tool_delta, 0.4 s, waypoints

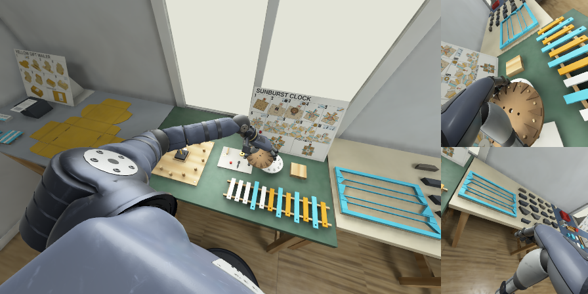R 563 462 -145, 0 100 0, 63 0 78, 96, tips 15 -12 123, 21 106 124, 4 106 125, -13 107 122, -28 104 102. L 180 624 431, 1 100 0, -100 1 4, 96, tips 15 19 119, 22 -115 119, 4 -113 121, -12 -111 120, -28 -106 101. Base. Head 39 52. Camera 704, 0 78 62, 100 0 0

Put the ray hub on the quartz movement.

R500500500t500500500i500500500m500500500r500500500l500500500 L487596494499502529500t498493502i498513505m500506501r500503501l500500500 B500500500
